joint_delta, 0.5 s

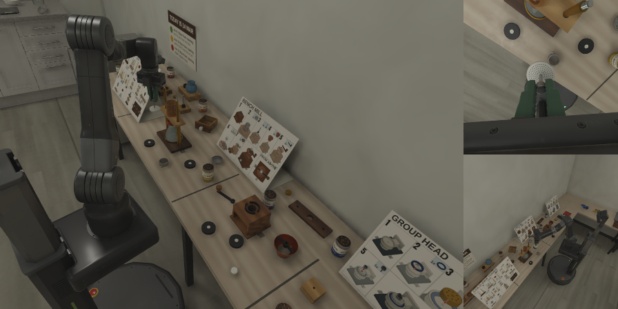R joints -48 31 75 0 74 18, 452 342 331, 0 0 -100, 51 -86 0, 12. Torso joints 530. Base. Camera -97 -709 982, 55 54 -64, 74 -67 7

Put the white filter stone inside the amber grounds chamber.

R518561414500525482488
